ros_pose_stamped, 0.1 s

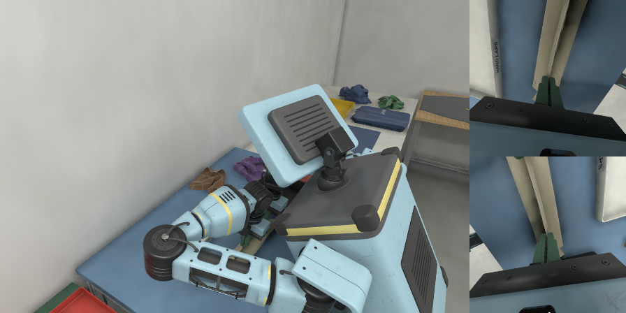R 350 -59 68, 18 1 -98, 98 0 18, 2. L 349 72 67, 18 1 -98, -98 0 -18, 2. Base. Camera -28 707 821, 47 -72 -50, -84 -54 -1
right_pose: {position: {x: 0.3501, y: -0.0586, z: 0.0680}, orientation: {x: 0.705, y: 0.703, z: 0.068, w: 0.059}}
right_gripper: {position: 0.0020}
left_pose: {position: {x: 0.3490, y: 0.0717, z: 0.0674}, orientation: {x: -0.705, y: 0.703, z: -0.062, w: 0.066}}
left_gripper: {position: 0.0021}
base: {forward: 0.0000, left: 0.0000, turn_left: 0.000}

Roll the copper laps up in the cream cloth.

right_pose: {position: {x: 0.3422, y: -0.0586, z: 0.0640}, orientation: {x: 0.705, y: 0.702, z: 0.075, w: 0.065}}
right_gripper: {position: 0.0032}
left_pose: {position: {x: 0.3415, y: 0.0719, z: 0.0640}, orientation: {x: -0.704, y: 0.703, z: -0.068, w: 0.075}}
left_gripper: {position: 0.0039}
